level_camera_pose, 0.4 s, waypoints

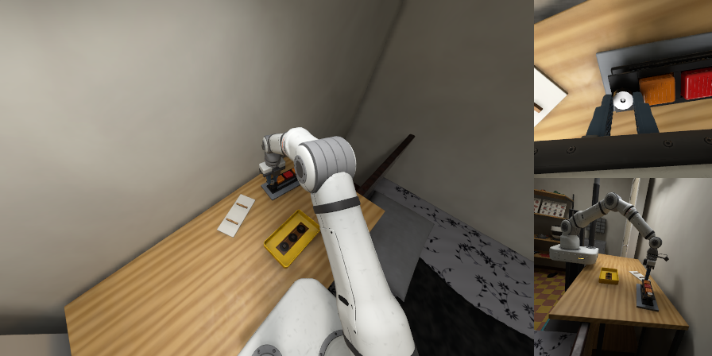R 25 669 548, 1 100 -1, 88 0 47, 25. Base. Head 45 50. Camera 1633, 0 77 64, 100 0 0
R506667387501600499588500547025 B500500500 E500500

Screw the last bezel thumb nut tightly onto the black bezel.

R506668387501600499588500547040 E497499
